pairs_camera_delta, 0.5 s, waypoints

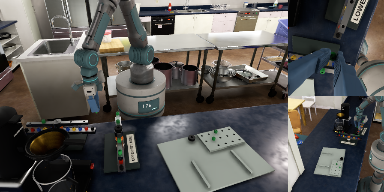R -228 58 917, 3 86 52, -6 -51 86, 13. Base. Camera 720, -1 -86 -52

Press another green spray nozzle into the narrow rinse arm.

position x=-116 y=+16 z=+12 rotation rx=+0.1 ry=-0.2 rz=+0.7 grip=-13 | base forward=+0 left=+0 turn_left=+0.0
